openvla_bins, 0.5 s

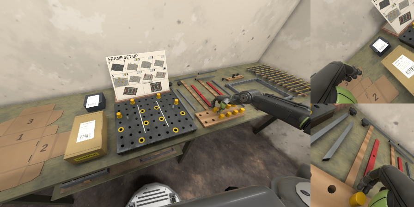R 412 36 703, 0 71 71, -23 -69 69, 36, tips 15 22 125, 24 72 125, 6 72 126, -10 40 66, -21 39 59. L -473 65 235, 0 71 71, 18 70 -70, 96, tips 15 12 123, 21 -106 124, 4 -106 125, -13 -107 122, -28 -104 102. Base. Head -10 45. Camera 1390, 0 -71 -71

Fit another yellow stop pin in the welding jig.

126 128 128 128 128 128 94 128 128 128 128 128 128 128 128 128 128 128 128 128 128 128 128 128 128 128 128 128 255 128 128 128 128 128 128 128 128 128 128 128 128 128 128 128 128 128 128 128 128
